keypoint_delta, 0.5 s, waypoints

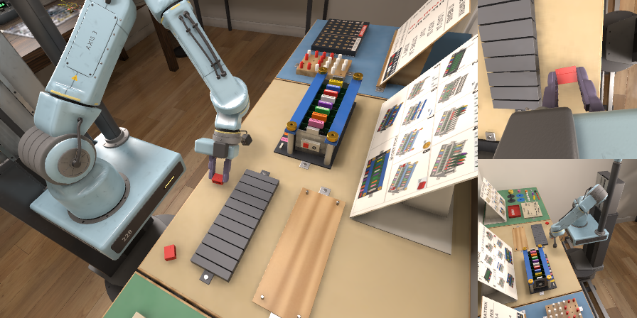R -100 536 402, -19 81 -56, -94 2 35, 27. Base. Camera 567, -9 76 65, 99 11 0

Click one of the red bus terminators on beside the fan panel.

R499381505488506515536505493
